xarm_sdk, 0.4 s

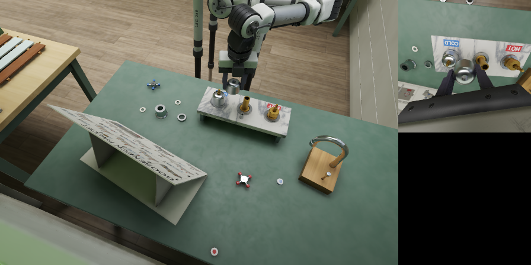R 580 142 176, 1 0 -100, -30 95 0, 47. Base. Camera 1124 219 719, -51 -19 -84, -34 94 0
arm.set_servo_cartesian([580.4, 142.1, 176.2, -179.8, 0.6, -162.3])
arm.set_gripper_position(362)
base.move(0.0, 0.0, 0.0)

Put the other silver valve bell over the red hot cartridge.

arm.set_servo_cartesian([581.4, 181.7, 175.9, -179.8, 0.6, -162.3])
arm.set_gripper_position(286)
base.move(-0.1, -0.1, 0.0)
